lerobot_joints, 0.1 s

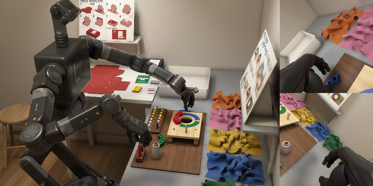R joints 34 67 -22 114 64 -75 22, 456 -351 210, 0 0 -100, 98 18 0, 30, tips 15 24 124, 23 69 126, 6 69 125, -10 40 66, -21 39 59. L joints 64 22 -71 64 29 -97 106, 596 244 57, 0 0 -100, -37 -93 0, 30, tips 15 -24 124, 24 -69 125, 6 -69 125, -10 -40 66, -21 -39 60. Torso joints 332. Base. Camera 767 -1459 1039, -23 86 -46, 97 23 -5
{"right_j1.pos": 34.0, "right_j2.pos": 67.4, "right_j3.pos": -22.3, "right_j4.pos": 114.3, "right_j5.pos": 63.5, "right_j6.pos": -74.5, "right_j7.pos": 21.8, "right_grip.pos": 31, "right_thumb_x.pos": 14.8, "right_thumb_y.pos": 24.5, "right_thumb_z.pos": 124.2, "right_index_x.pos": 23.4, "right_index_y.pos": 68.9, "right_index_z.pos": 125.6, "right_middle_x.pos": 6.3, "right_middle_y.pos": 69.4, "right_middle_z.pos": 125.4, "right_ring_x.pos": -9.8, "right_ring_y.pos": 39.9, "right_ring_z.pos": 66.0, "right_little_x.pos": -21.1, "right_little_y.pos": 38.8, "right_little_z.pos": 59.3, "left_j1.pos": 64.3, "left_j2.pos": 21.8, "left_j3.pos": -70.7, "left_j4.pos": 63.8, "left_j5.pos": 28.6, "left_j6.pos": -97.4, "left_j7.pos": 105.8, "left_grip.pos": 31, "left_thumb_x.pos": 15.1, "left_thumb_y.pos": -24.2, "left_thumb_z.pos": 124.1, "left_index_x.pos": 23.8, "left_index_y.pos": -69.3, "left_index_z.pos": 125.4, "left_middle_x.pos": 6.0, "left_middle_y.pos": -69.5, "left_middle_z.pos": 125.1, "left_ring_x.pos": -9.8, "left_ring_y.pos": -40.0, "left_ring_z.pos": 66.1, "left_little_x.pos": -21.5, "left_little_y.pos": -39.1, "left_little_z.pos": 59.8, "t1.pos": 332.2, "forward.pos": 0.0, "left.pos": 0.0, "turn_left.pos": 0.0}

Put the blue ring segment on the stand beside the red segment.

{"right_j1.pos": 34.0, "right_j2.pos": 67.4, "right_j3.pos": -22.3, "right_j4.pos": 114.3, "right_j5.pos": 63.5, "right_j6.pos": -74.5, "right_j7.pos": 21.8, "right_grip.pos": 31, "right_thumb_x.pos": 15.0, "right_thumb_y.pos": 24.4, "right_thumb_z.pos": 124.2, "right_index_x.pos": 23.4, "right_index_y.pos": 68.9, "right_index_z.pos": 125.6, "right_middle_x.pos": 6.2, "right_middle_y.pos": 68.8, "right_middle_z.pos": 125.4, "right_ring_x.pos": -9.9, "right_ring_y.pos": 39.8, "right_ring_z.pos": 66.0, "right_little_x.pos": -21.6, "right_little_y.pos": 38.8, "right_little_z.pos": 59.4, "left_j1.pos": 64.2, "left_j2.pos": 21.6, "left_j3.pos": -71.2, "left_j4.pos": 63.3, "left_j5.pos": 28.8, "left_j6.pos": -96.7, "left_j7.pos": 106.1, "left_grip.pos": 32, "left_thumb_x.pos": 14.7, "left_thumb_y.pos": -24.0, "left_thumb_z.pos": 124.2, "left_index_x.pos": 23.8, "left_index_y.pos": -69.5, "left_index_z.pos": 125.4, "left_middle_x.pos": 6.0, "left_middle_y.pos": -69.7, "left_middle_z.pos": 125.2, "left_ring_x.pos": -10.2, "left_ring_y.pos": -40.0, "left_ring_z.pos": 66.2, "left_little_x.pos": -21.3, "left_little_y.pos": -39.1, "left_little_z.pos": 60.2, "t1.pos": 332.2, "forward.pos": 0.0, "left.pos": -0.1, "turn_left.pos": 0.0}
